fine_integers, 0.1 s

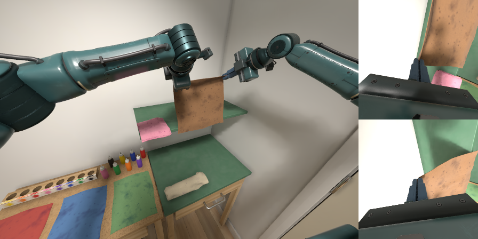R 620 -337 1360, 80 29 -53, -53 -9 -84, 2. L 578 -108 1356, 84 -10 -53, -54 -9 -84, 2. Base. Head -12 30. Camera 118 -19 1461, 85 -18 -50, -21 -98 0
61974,-33734,136049,-17426,13512,-6531,184,57788,-10766,135603,-16794,16193,-10234,204,0,0,0,-2088,5246

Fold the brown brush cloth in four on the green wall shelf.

63860,-33415,135175,-17512,13554,-6521,0,59664,-10451,134716,-16912,16229,-10247,0,2,2,0,-2089,5263
